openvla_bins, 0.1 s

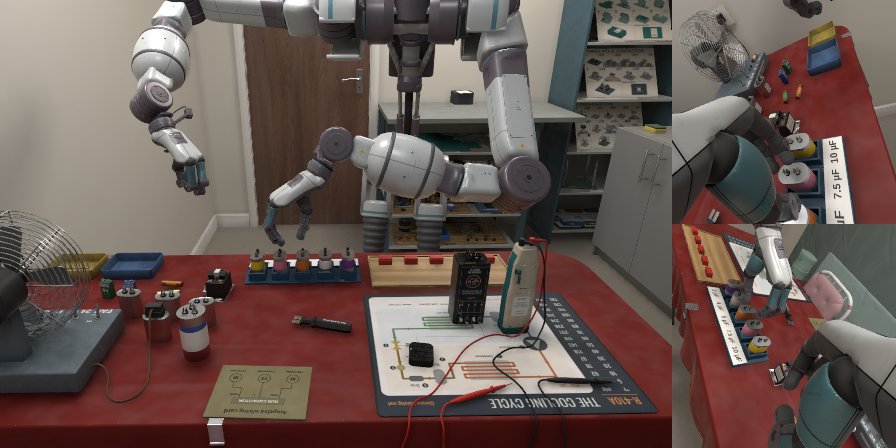R -374 -79 1224, 0 92 38, 70 27 -66, 10, tips 24 37 133, 26 80 136, 8 54 93. L -116 27 1175, -2 91 41, 90 -16 40, 35, tips 21 -30 153, 34 -85 154, 9 -85 155. Base. Camera 600, -1 -92 -39

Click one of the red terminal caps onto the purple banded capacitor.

128 128 128 128 128 128 21 128 128 128 128 128 128 128 128 128 146 127 132 128 108 119 74 128 127 128 128 128 128 128 128 128 128 128 128
